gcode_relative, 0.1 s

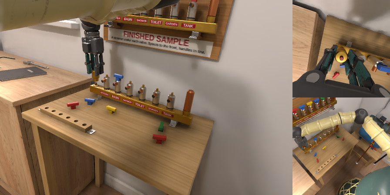R 709 344 892, 9 2 -100, 28 -96 0, 33. Camera 283 -379 1131, 68 61 -40, 70 -71 9

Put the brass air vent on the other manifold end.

G91 G1 X0.1 Y0.0 Z-4.6 A0.0 B0.0 C0.0 S25.6
